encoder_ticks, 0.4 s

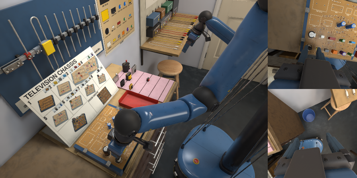R joints -10 -3 122 -3 -102 9, 456 -159 117, 30 0 -96, 0 -100 0, 94. L joints 68 22 88 13 -101 -52, 318 675 111, 25 6 -97, 21 -98 0, 31. Torso joints 811. Base. Camera 64 842 707, 49 -53 -69, -76 -64 -4
1931,2014,3431,2014,892,2150,94,2820,2300,3048,2190,899,1451,31,811,0,0,2048

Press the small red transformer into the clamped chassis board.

1932,2014,3431,2014,892,2150,94,2732,2211,3183,2177,869,1543,31,811,0,0,2048
